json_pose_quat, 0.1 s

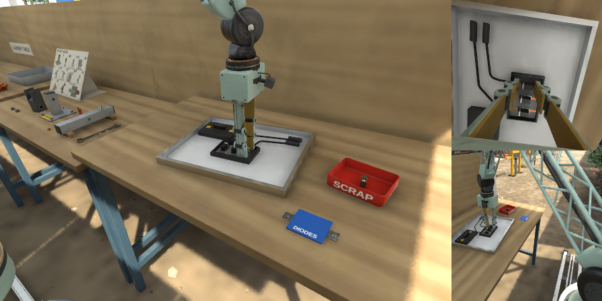R 733 -443 44, 0 0 -100, -99 -15 0, 40. Camera 131 -851 457, 67 54 -51, 60 -80 -7
{"arm": {"position": [0.733, -0.443, 0.044], "rotation": [0.000, -0.757, 0.653, -0.001], "gripper": 0.040}}

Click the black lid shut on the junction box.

{"arm": {"position": [0.734, -0.442, 0.050]}}
